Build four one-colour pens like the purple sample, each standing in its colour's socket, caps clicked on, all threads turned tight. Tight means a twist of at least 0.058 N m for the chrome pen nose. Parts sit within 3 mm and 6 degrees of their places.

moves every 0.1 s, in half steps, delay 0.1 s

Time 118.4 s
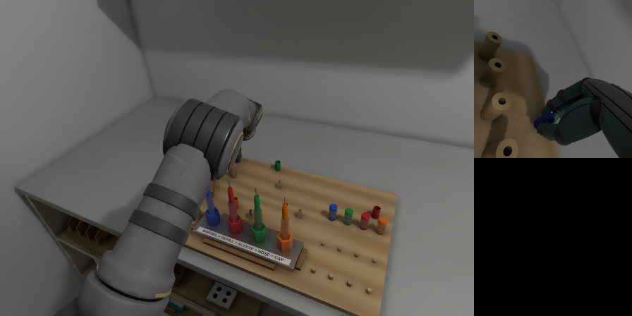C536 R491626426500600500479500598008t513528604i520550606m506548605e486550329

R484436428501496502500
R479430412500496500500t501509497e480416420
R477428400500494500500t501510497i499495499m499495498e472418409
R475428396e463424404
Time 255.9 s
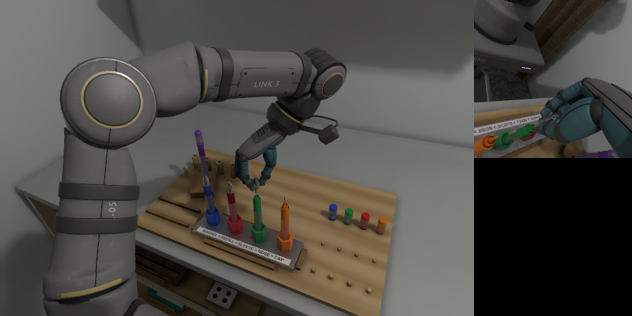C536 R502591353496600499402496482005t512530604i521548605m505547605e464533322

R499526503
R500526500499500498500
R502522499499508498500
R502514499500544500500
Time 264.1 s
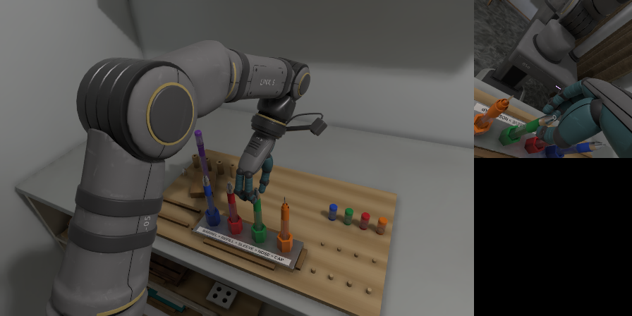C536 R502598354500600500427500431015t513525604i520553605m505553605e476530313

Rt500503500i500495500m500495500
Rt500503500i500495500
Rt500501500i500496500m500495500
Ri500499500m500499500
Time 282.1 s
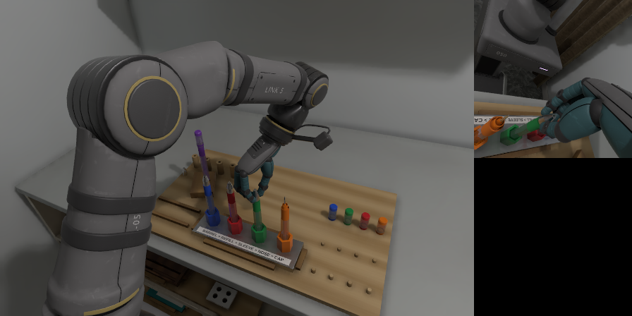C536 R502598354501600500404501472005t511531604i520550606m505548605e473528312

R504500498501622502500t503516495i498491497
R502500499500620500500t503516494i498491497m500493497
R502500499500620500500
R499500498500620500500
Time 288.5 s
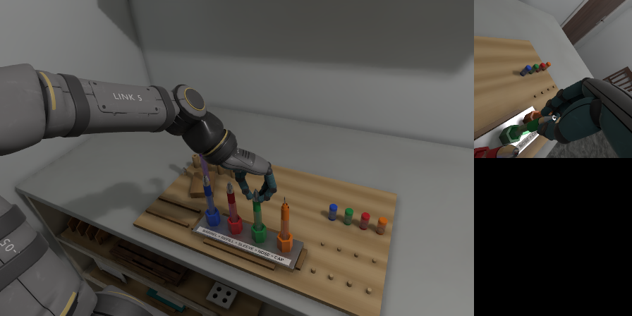C536 R502599353500600499599500486008t513529605i520549605m505549605e436523293

R502500499500504500500t501509497i499497499m500498499
R502500499500528500500t502517494i499493498m500495497
R503498501500554500500t501515495
R501500502500572500500
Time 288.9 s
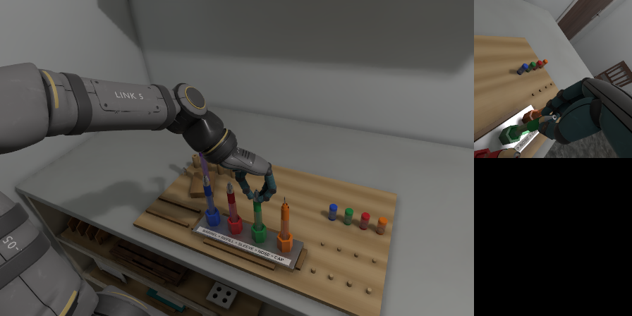C536 R502599353500600499595500470006t512531604i520549605m506549605e436524297

R501500502500578500500m499493497
R500500500500578500500t503513496
R502500499500574500500
R502500499501550502500t505513495i498494497
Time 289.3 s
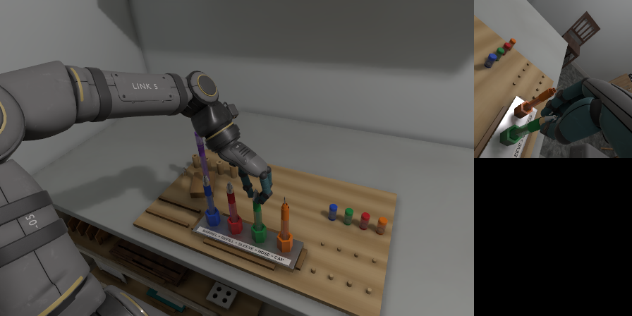C536 R502599353501600499573499432005t510531604i520548605m505549605e434529308

Rt506514495i498493497
R502500499t507515494m500492496
Rt507516494i498492497
Rt507517493m500491496
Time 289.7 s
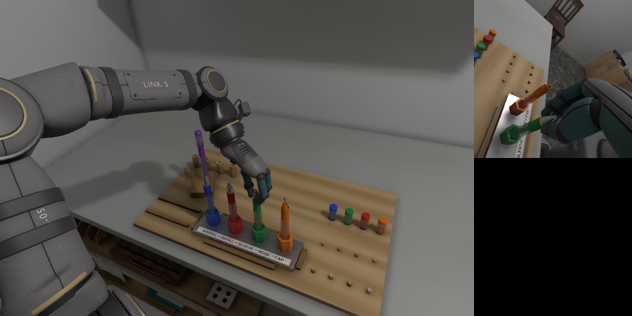C536 R502599353500600500562500421004t510532604i520548605m505549605e434532314

Rt506513496i498493498m500493497
Rt502505499i499498499m500498499
Rt500499500i500501500m500501500
Rt500499500
Rt500498500i500502500m500502500
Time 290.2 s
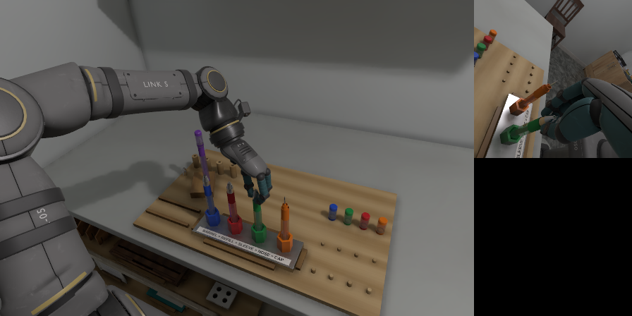C536 R502599353500600500562500421007t509530604i520549605m506550605e434532314

Rt501498500i500502500m500502500
Rt501497500i500504500m500504500
hold
Rt501497500i500502500
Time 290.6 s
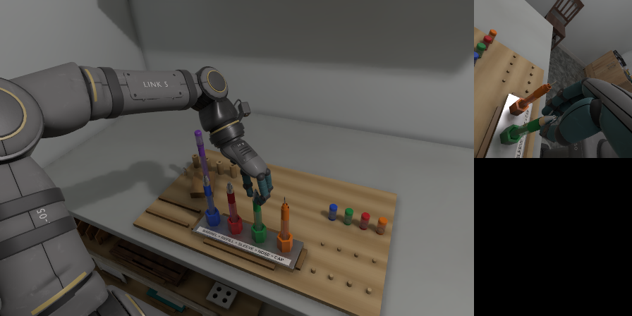C536 R502599353500600500562500421011t509528604i520551605m506552605e434532314

Rt502498500i500501500
R502500499500494500500t502498500
R502500499500468500500t502499500i500501500
R502498499500438500500e503464438
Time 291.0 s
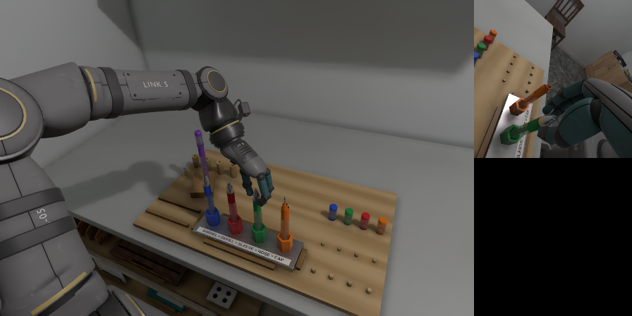C536 R502599353500600500563500422016t511525604i520554605m506554605e434532314

R502498499500418500500t501499500
R502500499500412500500
R502500499500412500500
R500502500500416500500
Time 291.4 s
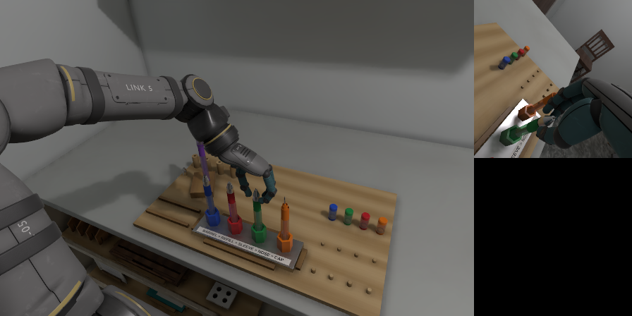C536 R502598353500600500594500465018t512524604i520554605m506554605e437523296

R500502500500444500500
R500500500500474500500
hold
hold
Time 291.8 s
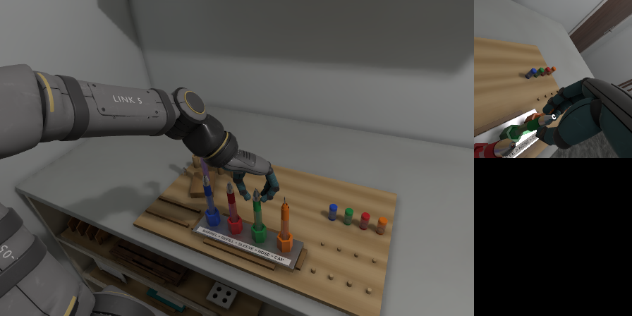C536 R502599353500600500600500497018t512524604i520554605m506554605e437522290

hold
Rt500504500i500496500m500495500
hold
Ri500496500
Rt500504500i500496500m500495500
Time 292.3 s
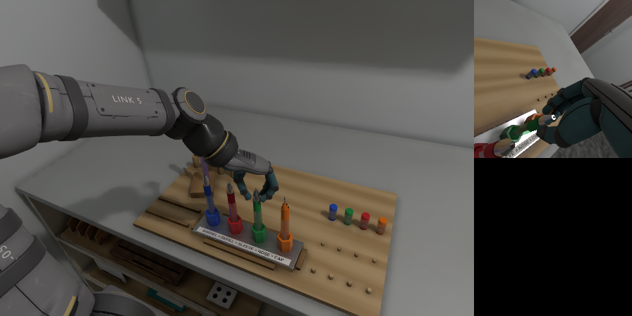C536 R502599353500600500600500497011t512527604i520551605m506550605e437522290

Ri500496500m500495500
Rt500502500i500495500m500495500
Rt501503499i499499499m500499499
Rt501511496i498496498m499496497
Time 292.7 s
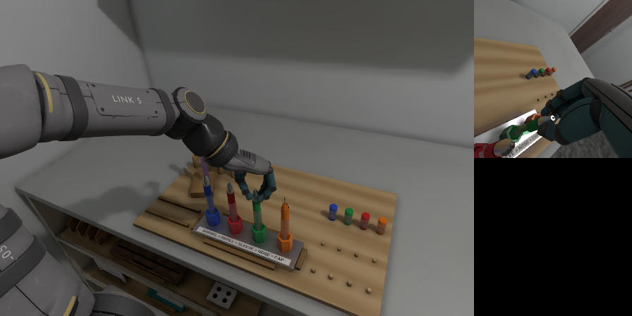C536 R502598353500600500600500497007t512528605i521549606m506547606e437522290

Rt502519493i498493497m499493496
Rt502519493i498491497m499492496
R503500501500516500500i498490496
R503500501500542500500i498489496m500492496
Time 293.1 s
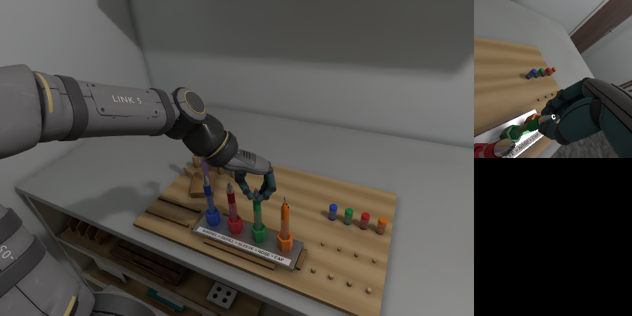C536 R502599353500600500600500497004t512531604i520549605m505547605e437522290

R503500501500566500500
R501498502500576500500
R501500502500578500500
R501500502498578501500
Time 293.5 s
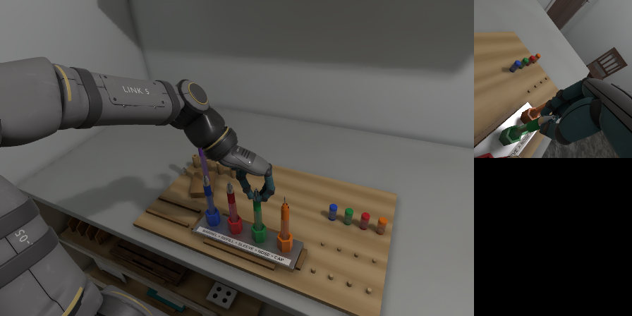C536 R502598353500600500592500462004t510531604i521548605m506547605e438523298

R501502502499562503500t507517493i497492497m499490495
R501502502501534502500
R500500500500512500500
R502500499500502500500
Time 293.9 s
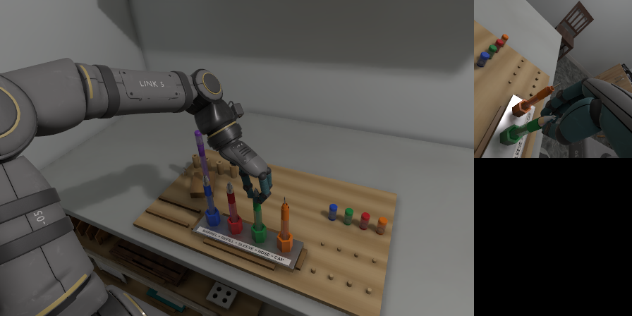C536 R502599353500600499570500429003t508532603i520548605m506547605e436529311

Rt510516494i498490496
hold
Rt505508498i499495498m499495498
Rt499500500i499500500m500501500
Rt500499500i500501500
Rt500499500i500502500m500502500
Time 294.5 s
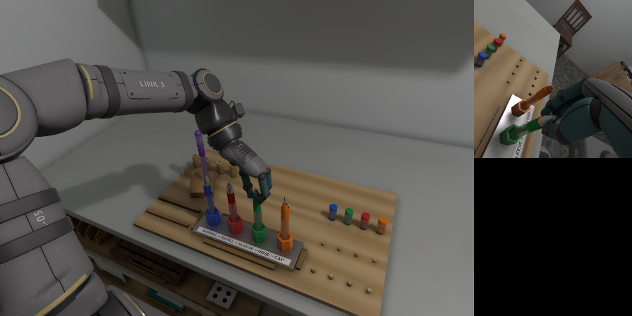C536 R502599353500600499570500428005t507531603i520549605m506548605e436530311

Rt501498500i500502500m500502500
Rt501498500i500503500m500503500
Rt503491500i500508500m500509500
Rt504492501i500507500
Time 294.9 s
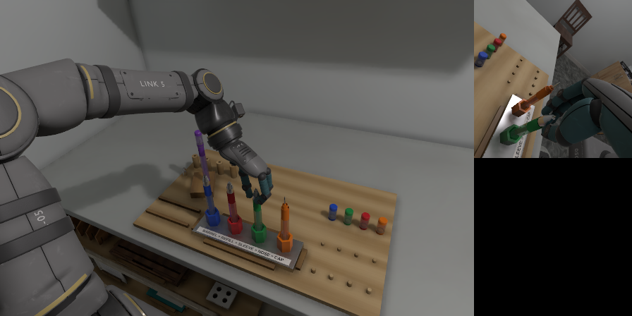C536 R502599353500600499570500428010t508529603i520552605m506550605e436530311

Rt504494501i500505500
hold
R500490500
R502472499t501499500
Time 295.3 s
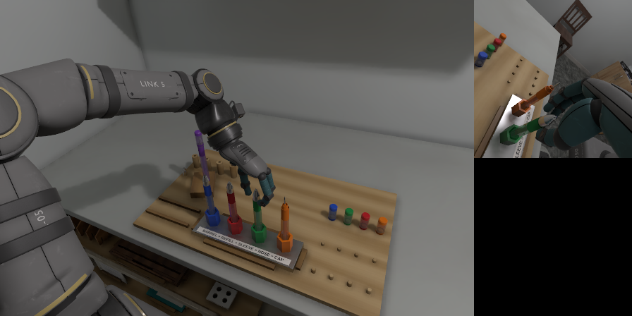C536 R502599353500600499570500428023t511522604i520558605m506558605e436530311

R496452500500492500500
R483440497500476500500
R463434503500458500500
R443430515500444500500
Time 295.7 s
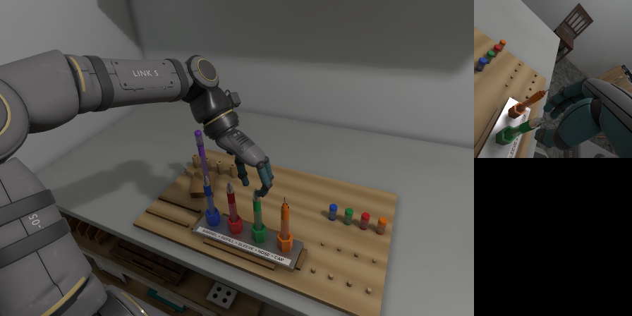C536 R500591353500600500574500432024t512521604i520558605m506558605e436527306

R427434537500434500500
R419444556500430500500
R415460572500428500500
R416476582500428500500
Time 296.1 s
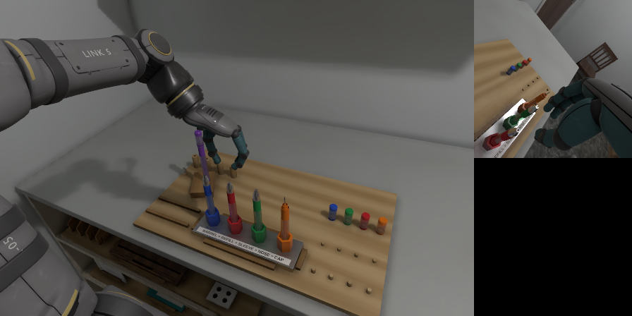C536 R486578361501600500596500472024t512521604i520558605m506558605e436522290

R419490588500428500500
R422502590501428502500
R426514593501428502500
R429526596501428502500
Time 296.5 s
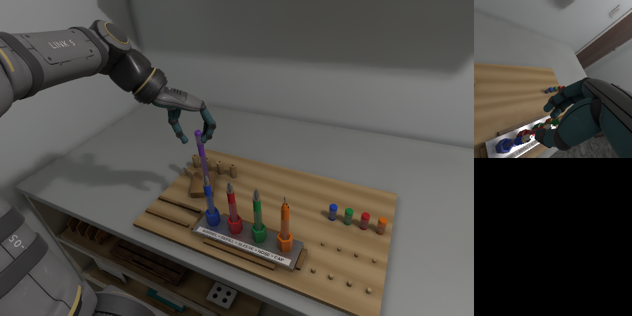C536 R470576377501600500598499519024t512521604i520558605m506558605e438522292

R436538595501428502500
R442550594501428502500
R449560590503428501500
R456572587503428501500
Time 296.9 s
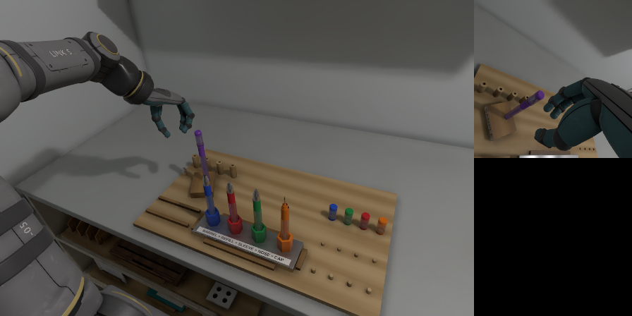C536 R459582392500600499582500557024t512521604i520558605m506558605e435524298

R466584580501428502500
R476594572502428504500e513524561
R487602563502428504500e521526565
R497608553501430502500e536528567
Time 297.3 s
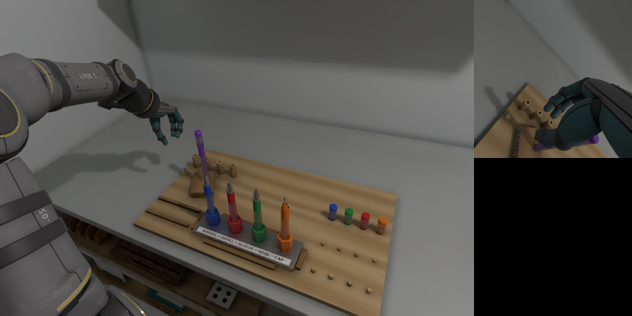C536 R451597408500600499547501588024t512521604i520558605m506558605e435528308

R506602539503438501500e539528565
R513586527501450502500e529530553
R514562515501464502500e515526539
R512542510501476502500e507520528
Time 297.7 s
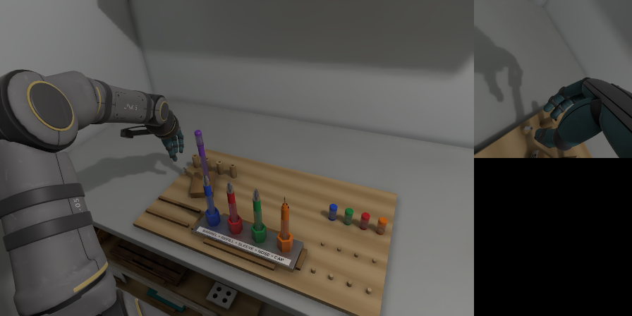C536 R451617416500600499505501600024t512521604i520558605m506558605e441535322

R509524504503484501500e504512516
hold
hold
hold
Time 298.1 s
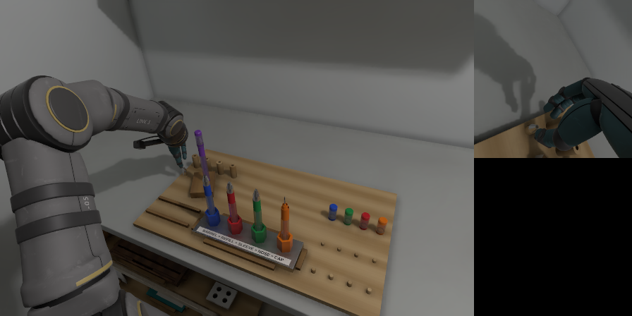C536 R452622417500600500496500600024t512521604i520558605m506558605e441537324

hold
R503520496498502501500
R504538496
R505550497
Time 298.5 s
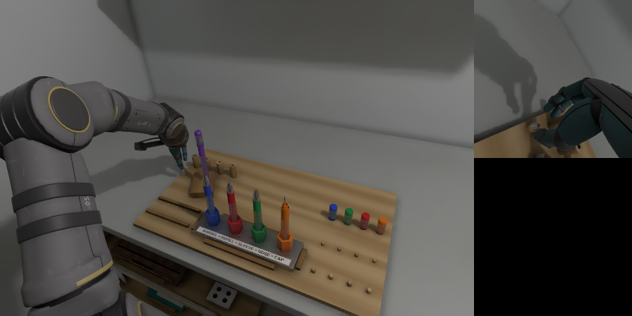C536 R452624417500600500496500600024t512521604i520558605m506558605e442537324

R504544498
R502528499
R502512499
hold
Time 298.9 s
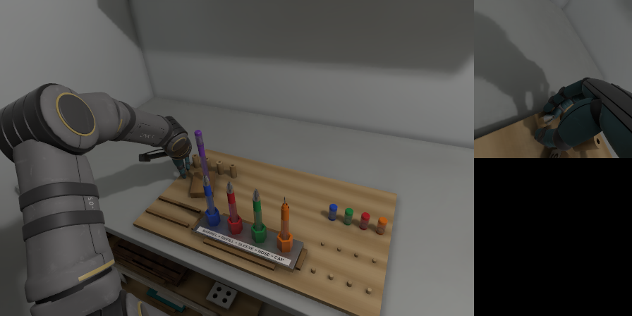C536 R452631417500600500496500600024t512521604i520558605m506558605e441541327

hold
Rt500502500i500497500m500497500
Rt500505500i500494500m500495500
hold
Rt500504500i500494500m500495500
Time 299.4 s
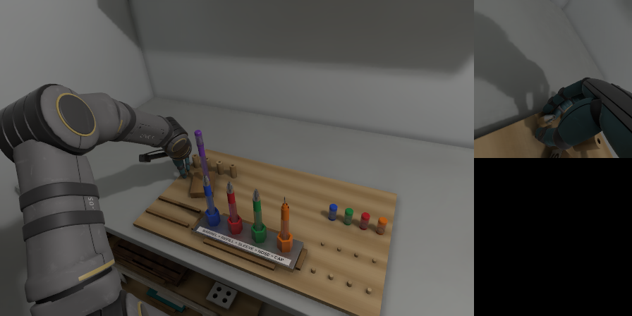C536 R452631417500600500496500600019t512523604i520554606m506555605e441541327

Rt500504500i500494500m500495500
Ri500494500m500495500
Rt500504500i500494500m500495500
Rt500502500i499493500m500495500
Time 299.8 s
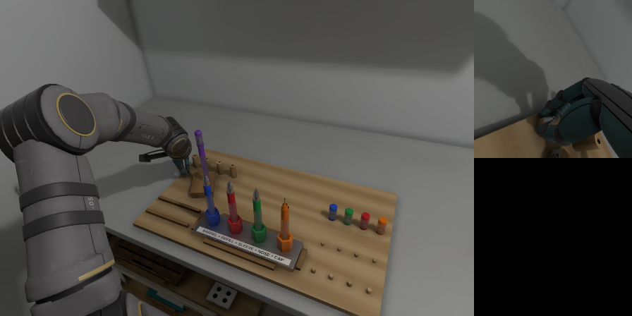C536 R452631417500600500496500600009t512527605i521548606m506549605e441541327

Ri499498499m500499499
Rt501506498i499497498m499498498
Rt501511497i499497498m499497498
hold
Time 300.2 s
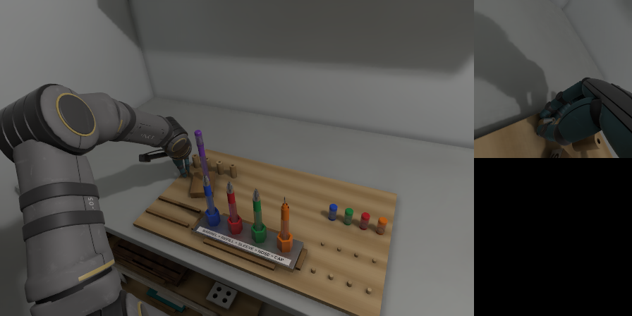C536 R452631417500600500496500600006t513528604i520546605m505548605e441541327

R502496499t501507498m500497499
R499478498e482498491
R497456495e470492479
R495428480t500506498e461480462
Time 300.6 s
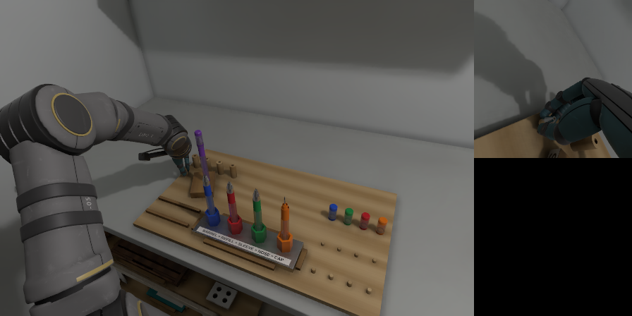C536 R452629416500600500496500600006t513529604i520546606m505548605e440541327

R498410465e462468445
R509402446e477456431
R521404434500498500500t500508497i499495498m500496498e504444422
R536414424500488500500t501509497
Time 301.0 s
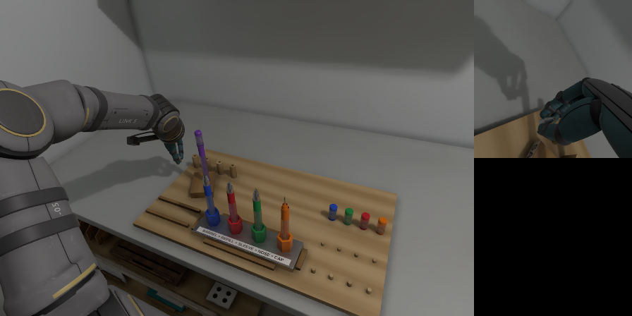C536 R452612409500600500496500600006t512528604i520546606m505548605e433535317

R548424418500472500500m500495498
R557436413500454500500
R563444411500440500500t501509497
R569452410500434500500
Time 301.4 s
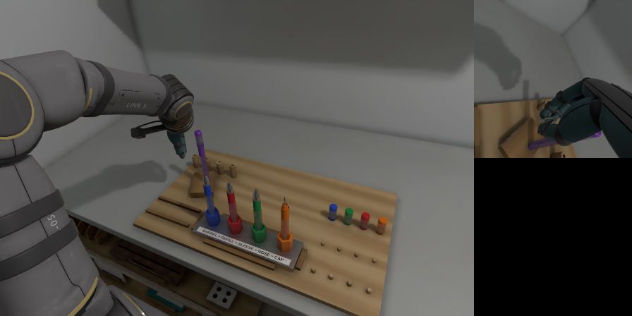C536 R460599394499600501476499597005t512529604i521546605m506548605e444523302

R573456410500432500500
R576462411500432500500
R579466411500430500500
R581472412500430500500
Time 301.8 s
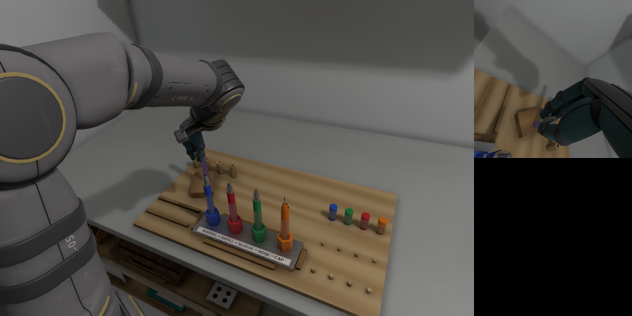C536 R475590375499600501433498574005t512529604i521546605m506548605e457519294

R586478412500430500500e503512550
R587482414498430501500e509520563
R590488417498430501500e521526572
R594494419499432503500
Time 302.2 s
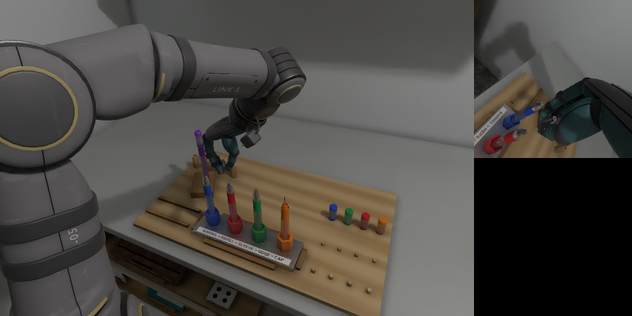C536 R489587361498600501410498543005t512529604i521546605m506548605e458521300

R597500425499432503500
R597510438499436503500
R590518453498440501500
R572524475498454501500
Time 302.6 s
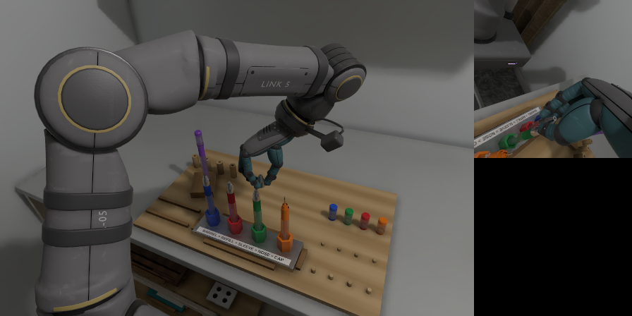C536 R509587347496600500400496497005t512529604i521546605m506548605e467530317

R548522494498468501500
R526516503500482500500
hold
hold
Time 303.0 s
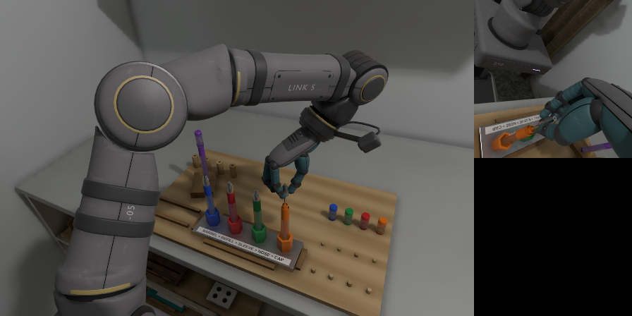C536 R515591346496600499402496483005t512529604i521546605m506548605e472534321

hold
R500508500
R500518500498500501500
R500526500
R500526500
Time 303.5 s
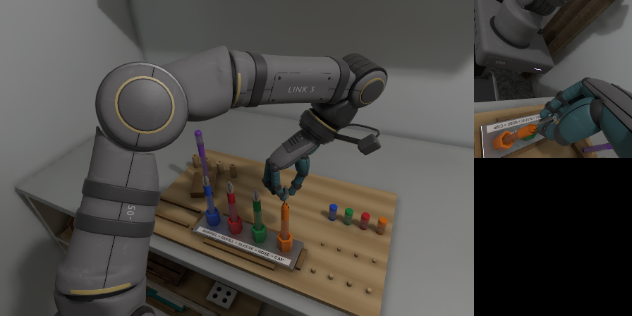C536 R515592346496600499402496482005t512529604i521546605m506548605e472535322

R500524500
R500520500500508500500
R500512500500544500500e502488486
R500506500502584499500
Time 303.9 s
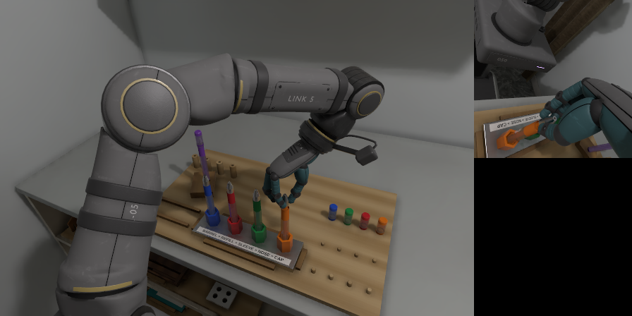C536 R515597346495600499401495486005t512529604i521546605m506548605e472535323

R502500499502610499500
R500500500502618499500
R500500500500620500500
R500500500501616502500
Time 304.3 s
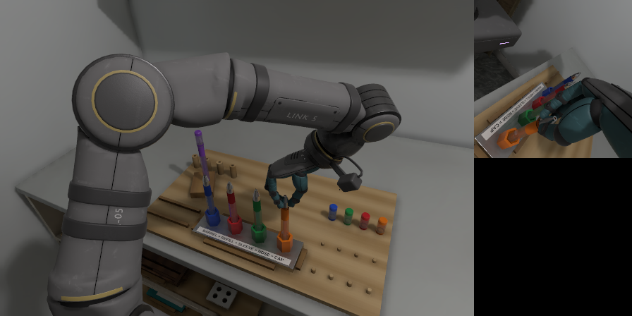C536 R515597347497600502415496553005t512529604i521546605m506548605e467528314

R500500500503598501500e457454410
R500500500502580499500
R500502500500568500500e460478437
R500504500498572501500e428502500
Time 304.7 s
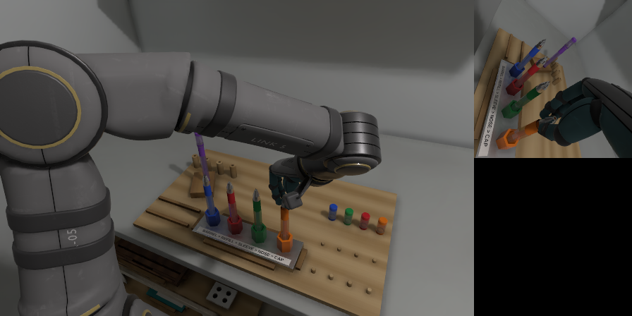C536 R514597347499600505457495590005t512529604i521546605m506548605e461521301

R499502503498588501500e384530554
R500500504499606498500m499494497
R502498504501616497500e345580566
R501498502501618497500
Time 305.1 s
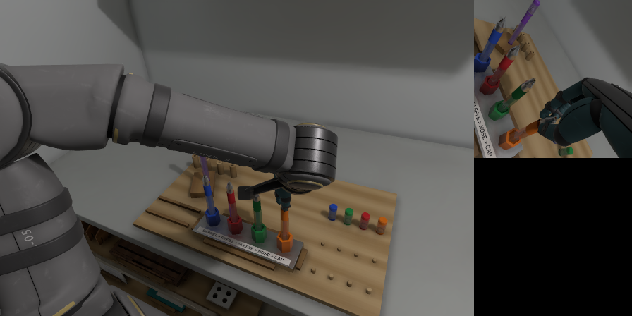C536 R514598347500600504512496599005t512529604i521545605m506548605e443525305

R501500502501618497500e367622556
R502500504501618497500
R502502504500620500500
R504502503500620500500e453612539
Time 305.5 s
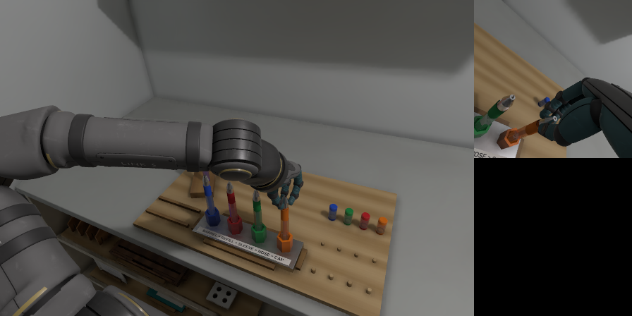C536 R514598347504600502583495555005t512529604i521545605m505548605e414552318

R504502503500620500500e486574534
R504502503502620499500e510538533
R504502500502622499500e533510539
R504500500501622497500e555486544
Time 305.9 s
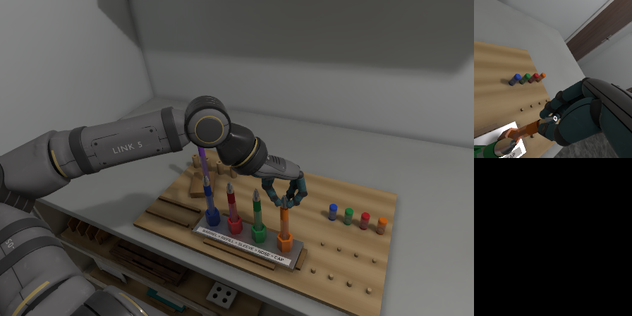C536 R514598347504600499600496491005t512529604i521545605m505548605e412562323

R504500500500620500500e574468546
R504500500500620500500e589474552
R504500498502620499500e598488554
R504500498502620499500e606490547
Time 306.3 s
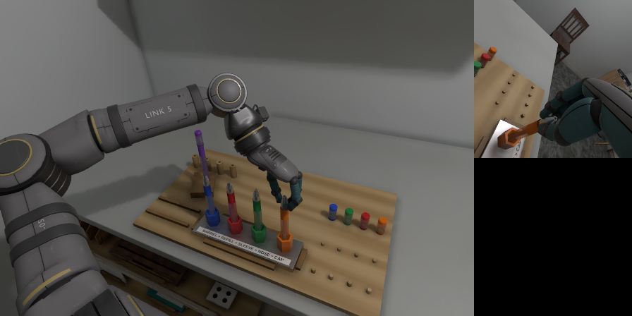C536 R515598347503600496564495423005t512529604i521545605m505548605e425558331

R504500498502620499500e613480533
R504500498500604500500e603474518
R502500499500564500500
hold
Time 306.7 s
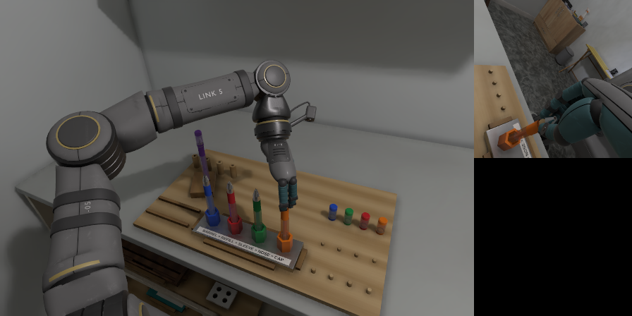C536 R515598347500600494488494401005t512529604i521545605m505548605e447555339

hold
R502500499501500502500
hold
hold
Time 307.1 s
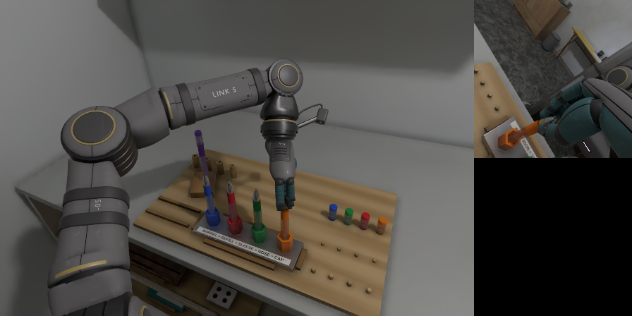C536 R515598347500600495483495402005t512529604i521545605m505548605e448555339

Rt500505499i499497499m500497499
Rt500501500i500499500m500499500
Rt500499500i500501500m500501500
Rt500499500i500502500m500502500
Rt500498500i500503500m500502500
Rt500498500i500503500m500503500
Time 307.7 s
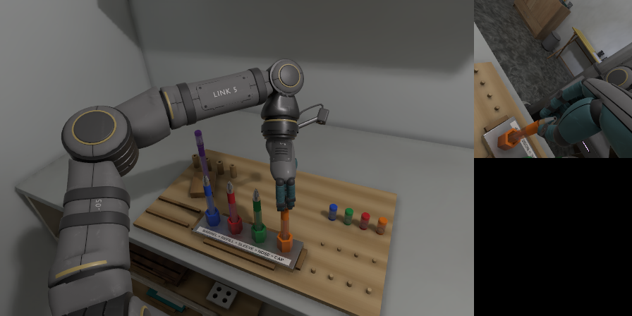C536 R515598347499600495483495402009t512527604i521548605m505550605e448555339

Rt500497500i500503500m500503500
Ri500505500m500503500
Rt501499500i500505500m500503500
hold
